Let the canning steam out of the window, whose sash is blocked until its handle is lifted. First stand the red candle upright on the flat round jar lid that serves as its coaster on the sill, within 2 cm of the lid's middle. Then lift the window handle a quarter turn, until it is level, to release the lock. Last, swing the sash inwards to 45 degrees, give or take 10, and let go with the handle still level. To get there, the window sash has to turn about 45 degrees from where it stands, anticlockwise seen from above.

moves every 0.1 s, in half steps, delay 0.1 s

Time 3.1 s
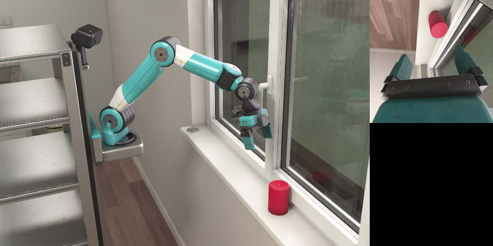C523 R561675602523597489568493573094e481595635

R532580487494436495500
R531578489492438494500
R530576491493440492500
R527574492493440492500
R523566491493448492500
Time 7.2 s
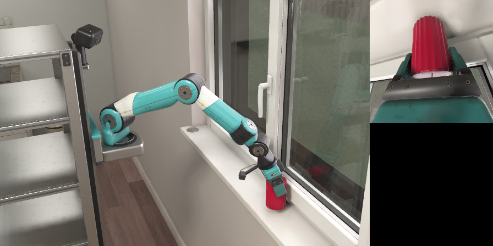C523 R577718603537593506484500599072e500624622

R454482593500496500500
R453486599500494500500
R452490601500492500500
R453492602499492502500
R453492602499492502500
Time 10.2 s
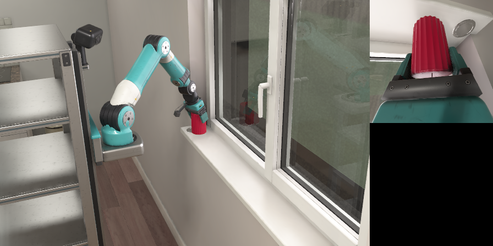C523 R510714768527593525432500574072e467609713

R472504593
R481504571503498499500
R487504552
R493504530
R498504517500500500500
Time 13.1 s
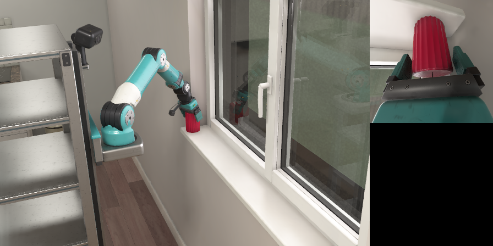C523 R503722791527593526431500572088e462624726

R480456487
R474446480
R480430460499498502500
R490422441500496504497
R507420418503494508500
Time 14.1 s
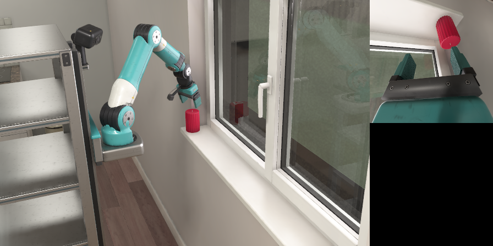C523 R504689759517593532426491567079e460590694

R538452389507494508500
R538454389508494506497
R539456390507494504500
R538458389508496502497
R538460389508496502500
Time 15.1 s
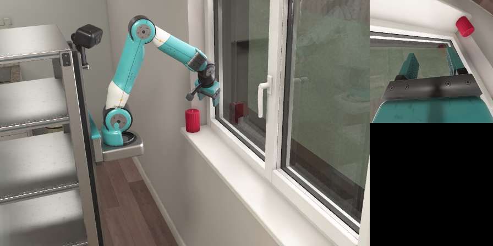C523 R522668703510588547421478557064e459580660

R536468388508498493500
R538468384509498491497
R538468384510496489500
R540472388510496489497
R540474388509498487500
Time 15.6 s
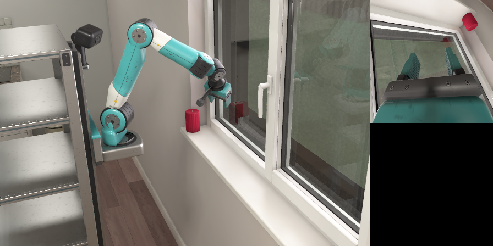C523 R533658670515582556417480552055e463582644

R543476387508498484497
R547476389509496482500
R555480391508496480497
R570484401508496477500
R582492421506496476497
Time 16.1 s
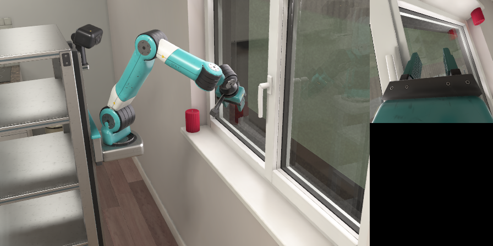C523 R544652643524575562413488548049e470589629

R584504460504496479500
R575514499503496486494
R555520524502498492500
R541524533502500496494
R526518527
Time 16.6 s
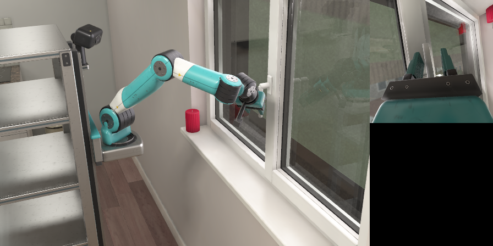C523 R562653634533568565411500545040e484604619

R516510517
R511506510
R507504508500500500492
hold
R503504506499500502492
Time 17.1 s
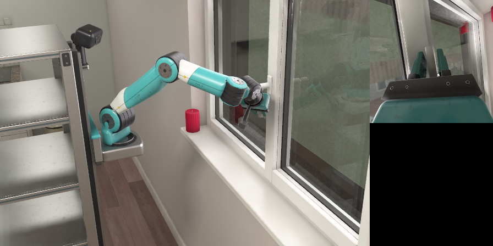C523 R566656637534567566411500545026e486606621

hold
R502504505498500504492
hold
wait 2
R503502499493500501493
R504500493487500500500
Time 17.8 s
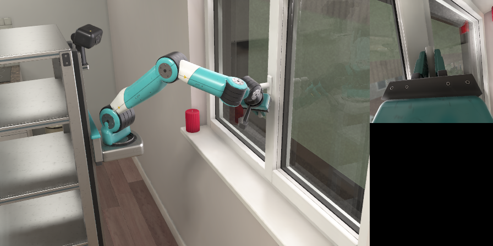C523 R567656637534567566411501545017e486606621

R508500480473500495500
R512498468461500489500
R519494456448502482500
R521490452441502478500
R521486448439502479500
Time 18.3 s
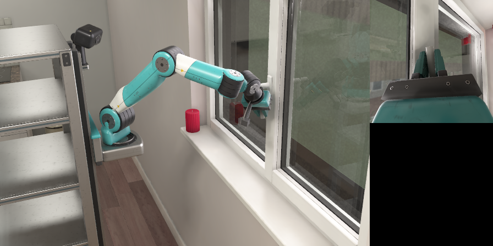C523 R568656633538577551411515543017e484601624

R520480449440502480500
R521476452440502477500
R519472456441502478500
R518468457441502478500
R517462459440500477500
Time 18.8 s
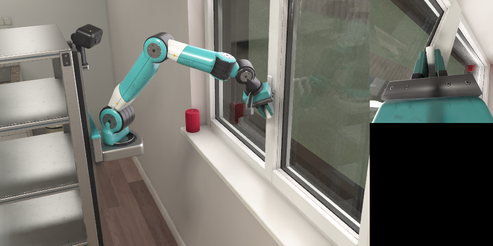C523 R572652622551585513416546529017e475590636

R516458461440500477500
R514456464440500477500
R514452469441502478500
R512450472441502478500
R509446478441500478500
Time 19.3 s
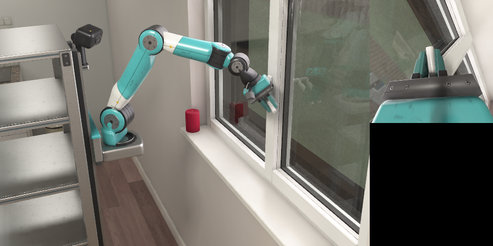C523 R574645616561577482423563508017e471586643

R510444480440500476500
R507446486444500478500
R505450491449500480500
R505458496459500483500
R504466497469500486500
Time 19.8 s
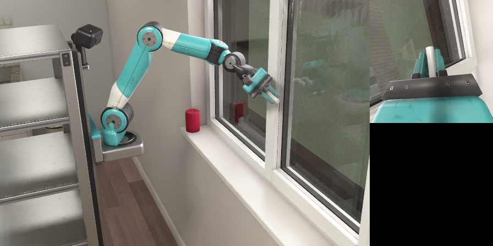C523 R575636612569558457431571483017e468584649

hold
R503480499484498492500
hold
hold
R500480500484498492500
R498478499482498491500
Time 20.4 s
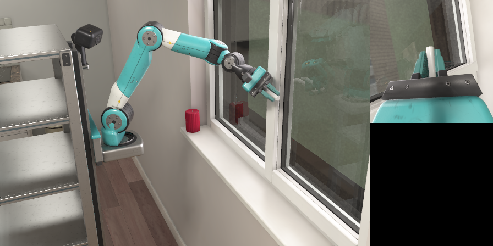C523 R575634612571553453433571479017e468584650

R491476495479496489500
R483474493477494488500
R472478488480490490500
R464484483488488494500
R453492478495486497500
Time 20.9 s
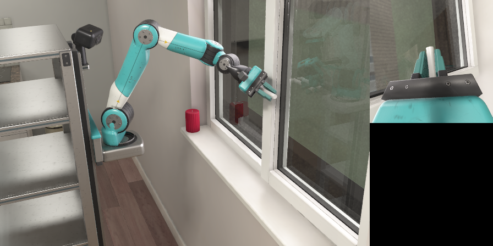C523 R571632610574548453436572472017e464582650

R445498471500484500500
R433494465502482501500
R427494458502482501500
R426496452502482501500
R428496451500482500500
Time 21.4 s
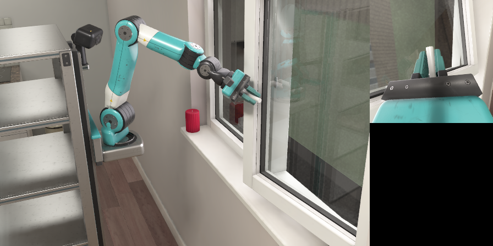C523 R555632601580550467440572464017e450578646

R434496450498482499500
R436496449498482499500
R437496444500482500500
R439496443500482500500
R443496441500482500500
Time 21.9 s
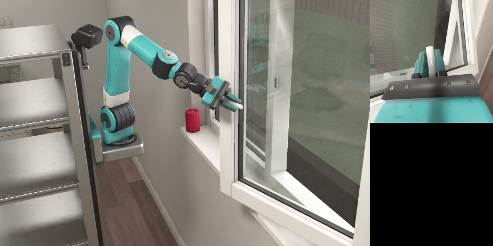C523 R538632587585550482448572454017e442576642

R444496439500482500500
R446496436498482499500
R448494432499482497500
R449494428499482497500
R452494428499482497500
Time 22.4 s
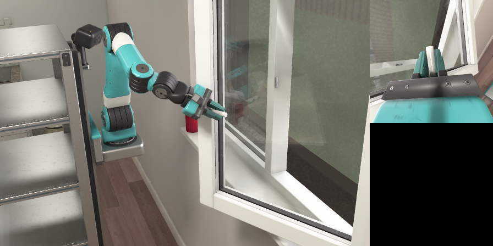C523 R523632571586550498457572445017e441580628

R457494428498482499500
R461494428501482498500
R468494436501484498500
R475494449499488497500
R486494470499494497500
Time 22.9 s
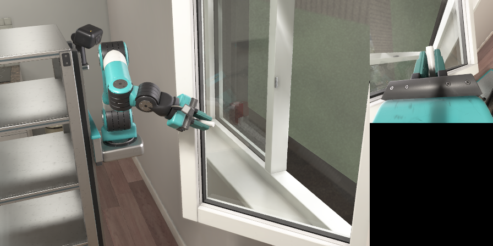C523 R513632552585550513467572439017e439590606

R493496483
hold
R501504498498500499515
hold
hold
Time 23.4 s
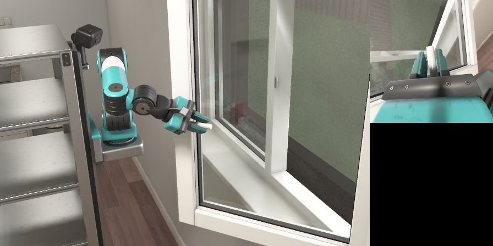C523 R511632549585550514469571437031e439594600

hold
hold
hold
R502496492501500498510
R505490482500502500519
R506478467501504503500
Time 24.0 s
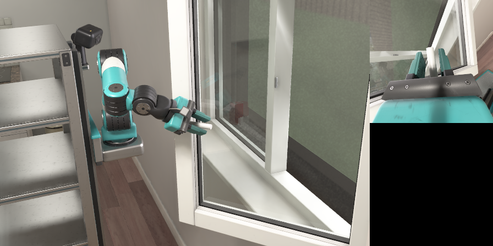C523 R512632548586550514469572438042e439595599

R509468457498508504510
R508464446496514507500
R509462448495518509509
R506470458496516507500
R505482473495510504500
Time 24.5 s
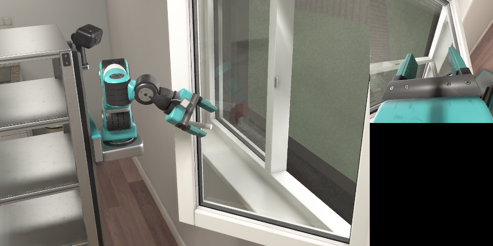C523 R514623536583555504458568440070e441602592

R503490486497506501500
hold
hold
hold
hold
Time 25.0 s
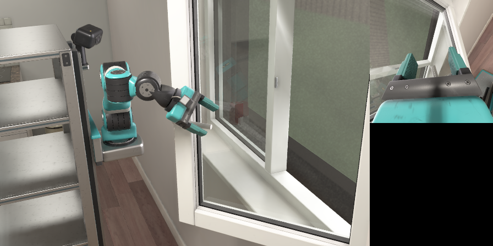C523 R514622534583556500455567441070e442603591

hold
hold
hold
hold
hold
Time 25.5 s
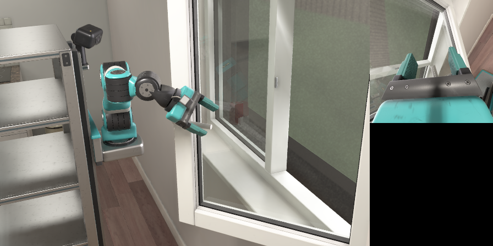C523 R514622534583556500455567441070e442603591

done
